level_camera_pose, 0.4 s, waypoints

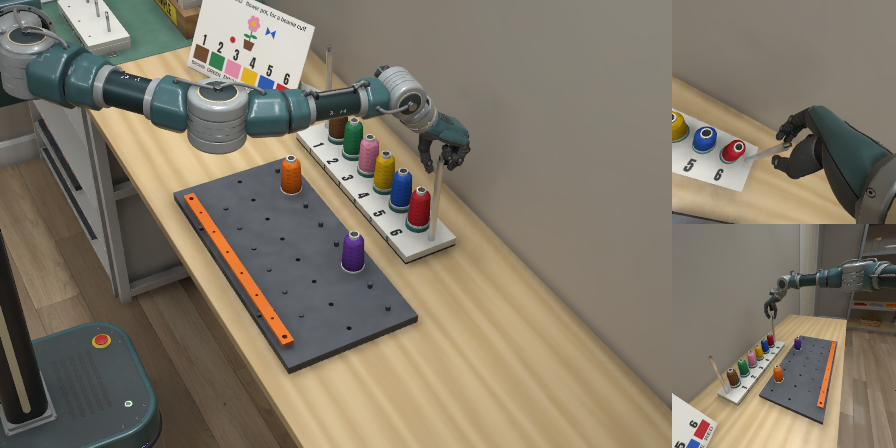R 221 1123 1433, 0 100 0, 92 0 40, 24, tips 15 28 125, 24 66 126, 7 68 126, -10 42 61, -22 40 56. Base. Camera 2140, 2 67 75, 100 -2 0
R555781608500600500592500540024t500500500i500500500m500500500r500500500l500500500 B500500500

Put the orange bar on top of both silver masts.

R540771606499600500592501540032t500496500i500504500m500502500r500500502l500500503 B500499500
